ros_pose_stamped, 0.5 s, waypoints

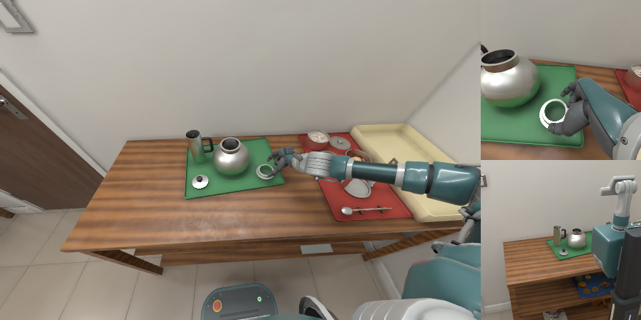R 539 -186 840, 12 56 -82, 98 -19 1, 44, tips 15 7 125, 15 88 126, 7 44 74, -10 40 66, -22 39 59. Camera 131 -14 1366, 66 -8 -75, -12 -99 0
pose: {position: {x: 0.5387, y: -0.1862, z: 0.8398}, orientation: {x: -0.734, y: -0.609, z: -0.236, w: 0.188}}
gripper: {position: 0.0441}
thumb: {thumb_x: 0.0148, thumb_y: 0.0067, thumb_z: 0.1248}
index: {index_x: 0.0149, index_y: 0.0881, index_z: 0.1261}
middle: {middle_x: 0.0066, middle_y: 0.0435, middle_z: 0.0739}
ring: {ring_x: -0.0101, ring_y: 0.0398, ring_z: 0.0661}
little: {little_x: -0.0215, little_y: 0.0395, little_z: 0.0594}

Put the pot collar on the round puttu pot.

pose: {position: {x: 0.5387, y: -0.1860, z: 0.8398}, orientation: {x: -0.733, y: -0.609, z: -0.236, w: 0.188}}
gripper: {position: 0.0696}
thumb: {thumb_x: 0.0148, thumb_y: -0.0126, thumb_z: 0.1229}
index: {index_x: 0.0156, index_y: 0.1053, index_z: 0.1234}
middle: {middle_x: 0.0066, middle_y: 0.0435, middle_z: 0.0734}
ring: {ring_x: -0.0102, ring_y: 0.0405, ring_z: 0.0654}
little: {little_x: -0.0213, little_y: 0.0395, little_z: 0.0595}
